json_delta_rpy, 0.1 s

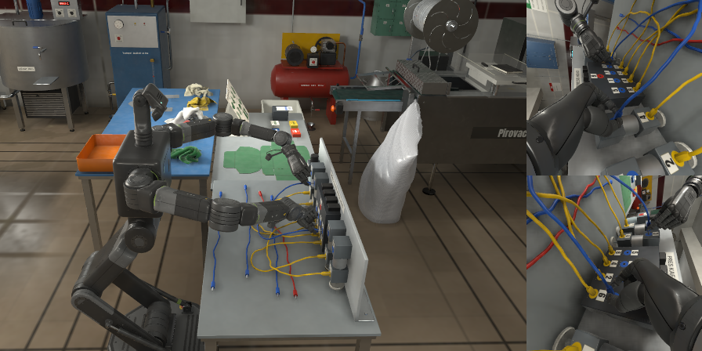R 663 -90 111, 64 -4 -77, 6 100 0, 2, tips 16 35 124, 16 59 126, 7 45 62, -10 43 55, -22 42 51. L 666 179 176, 63 -3 -78, 5 100 0, 2, tips 16 -35 124, 16 -59 125, 7 -45 63, -10 -43 55, -22 -42 51. Base. Camera 359 -1601 1181, 5 88 -48, 100 -5 3

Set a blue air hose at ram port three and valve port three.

{"right": {"position": {"x": 1.6, "y": 0.1, "z": 0.8}, "grip": 0.00}, "left": {"position": {"x": 2.0, "y": 0.3, "z": 0.7}, "grip": 0.00}}
